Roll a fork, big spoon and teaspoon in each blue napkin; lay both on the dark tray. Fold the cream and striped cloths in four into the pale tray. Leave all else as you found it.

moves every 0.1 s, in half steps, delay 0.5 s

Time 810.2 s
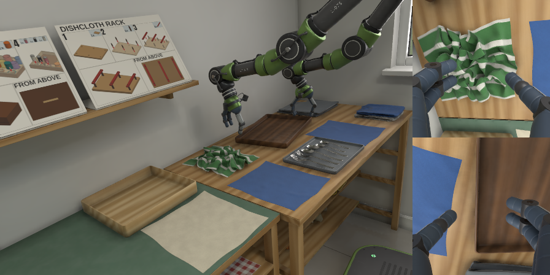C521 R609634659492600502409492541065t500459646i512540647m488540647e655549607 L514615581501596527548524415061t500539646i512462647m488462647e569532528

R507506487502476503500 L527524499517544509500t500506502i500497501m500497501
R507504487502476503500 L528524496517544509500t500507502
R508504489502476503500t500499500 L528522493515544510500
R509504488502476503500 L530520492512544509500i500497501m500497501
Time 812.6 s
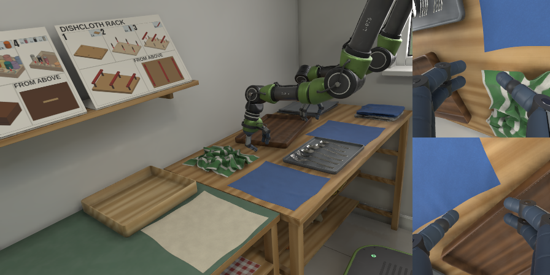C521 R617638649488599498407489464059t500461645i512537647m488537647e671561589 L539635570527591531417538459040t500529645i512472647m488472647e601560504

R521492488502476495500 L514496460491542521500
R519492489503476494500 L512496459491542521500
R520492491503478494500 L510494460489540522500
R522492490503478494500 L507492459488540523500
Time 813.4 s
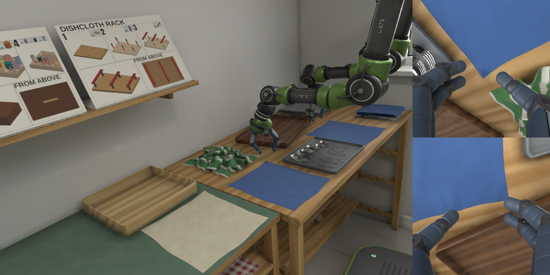C521 R623636646494600498419494441059t500461645i512537647m488537647e677563583 L543635558516598513401516501040t500529645i512472647m488472647e613564493

R511494496501490497500 L501490481495518512500
R506496499501494497500 L503494489497510506500
R503498498
hold
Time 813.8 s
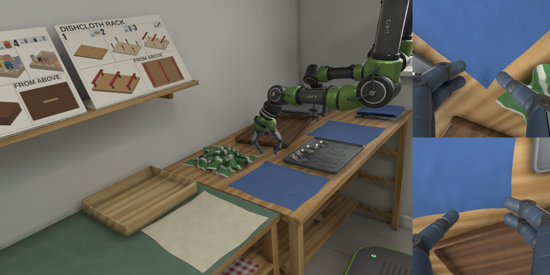C521 R626635645498600500427498432059t500461645i512537647m488537647e680564580 L544633551506600504402505521040t500529645i512472647m488472647e619565487

hold
hold
hold
L501498497
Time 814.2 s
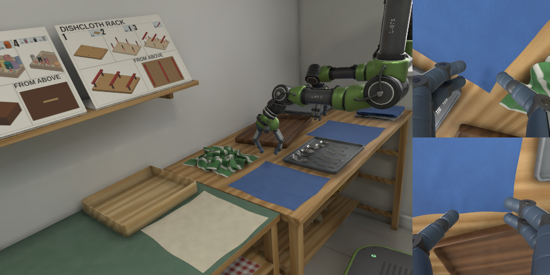C521 R628635644500600500431500428059t500461645i512537647m488537647e682564578 L544632548500600500405500530040t500529645i512472647m488472647e623565484

R503498498 L503498496
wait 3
B500501500
B499506499
R501498497 B497516496
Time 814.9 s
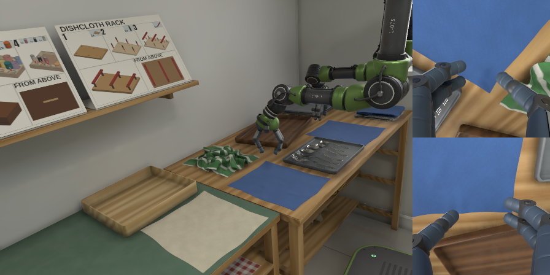C521 R628634644500600500431500428059t500461645i512537647m488537647e682564578 L544632548500600500405500531040t500529645i512472647m488472647e623565484

B495527493
B493538491
B492547490
B490556488
B489562486
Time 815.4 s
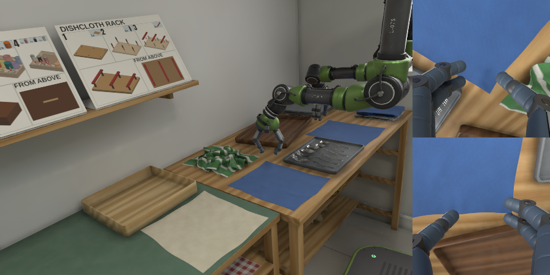C521 R628635644500600500431500428059t500461645i512537647m488537647e682564577 L544632548500600500405500531040t500529645i512472647m488472647e623565483

B489566485
B489567484
B489568484
B488567484
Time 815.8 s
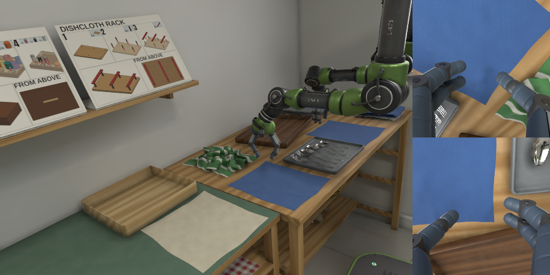C521 R623634630500600500429500430059t500461645i512537647m488537647e677564564 L537632536500600500406500533040t500529645i512472647m488472647e616565471

B489565485
B490559487
B491553488
B492544490
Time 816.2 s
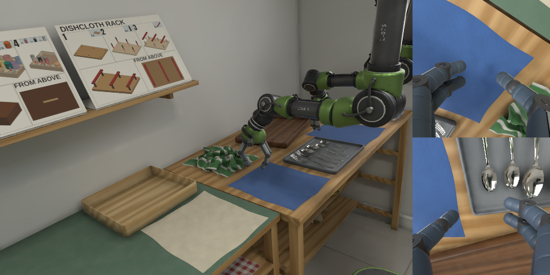C521 R615634607500600500426500433059t500461645i512537647m488537647e666564541 L525632518500600500407500537040t500529645i512472647m488472647e601565450

B494535492
B496524494
B497513497
hold
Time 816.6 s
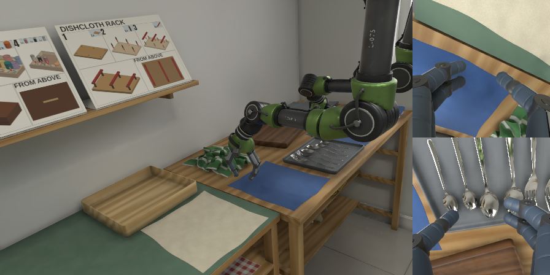C521 R606634586500600500423500436059t500461645i512537647m488537647e654564517 L512632500500600500409500541040t500529645i512472647m488472647e586565430

hold
hold
hold
hold
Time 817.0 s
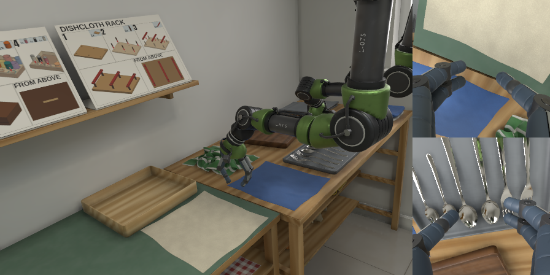C521 R602634576500600500422500438059t500461645i512537647m488537647e647564504 L506632492500600500410500543040t500529645i512472647m488472647e576565419

hold
R499504494500498500500t500508500i500492500m500492500
R502512495500496500500t500512500i500488500m500488500
R504522491500492500500t500512500i500488500m500488500
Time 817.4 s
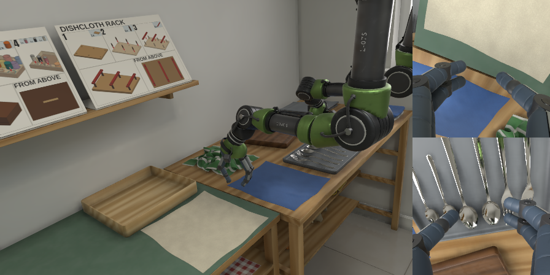C521 R602635577500600500422500438059t500461645i512537647m488537647e647564503 L506632493500600500410500543040t500529645i512472647m488472647e576565418

R503530489500490500500t500504499i500497499m500497499
R503536485500488500500t500515496i500488497m500488497
R501540481500488500500t500503499i500497499m500497499
R501540481501488502500t500513496i500489497m500489497
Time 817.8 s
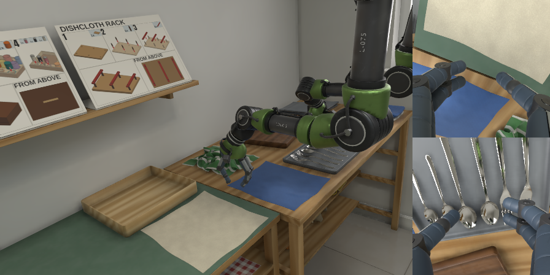C521 R602635576500600500422500437052t500465645i512534647m488534647e647564503 L506632492500600500410500543040t500529645i512472647m488472647e576565418

R502538483501488502500t500496502i500502501m500502501
R502530487501490502500t500504500i500497500m500497500
R503524489500492500500t500493503i500504502m500504502
R502514492
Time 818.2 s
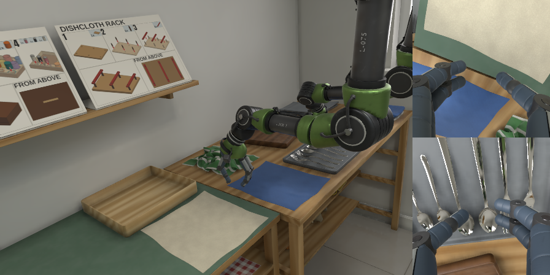C521 R602640574500600500426500433027t500478644i512523645m488523645e647565502 L506632492500600500410500543040t500529645i512472647m488472647e576565418

hold
hold
hold
Rt500504500i500496500m500496500
